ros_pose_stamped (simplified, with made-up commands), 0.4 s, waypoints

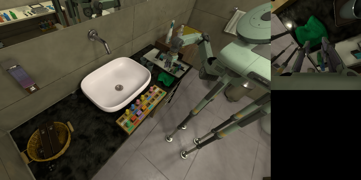R 512 121 139, 0 1 -100, 97 -24 0, 36. Base. Camera 38 905 864, 46 -42 -78, -60 -80 7
pose: {position: {x: 0.5119, y: 0.1212, z: 0.1389}, orientation: {x: -0.787, y: -0.617, z: -0.002, w: 0.002}}
gripper: {position: 0.0365}
base: {forward: 0.0000, left: 0.0000, turn_left: 0.000}

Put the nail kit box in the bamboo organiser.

pose: {position: {x: 0.5708, y: -0.0170, z: 0.1353}, orientation: {x: -0.837, y: -0.547, z: 0.000, w: -0.001}}
base: {forward: 0.0000, left: 0.0001, turn_left: 0.000}
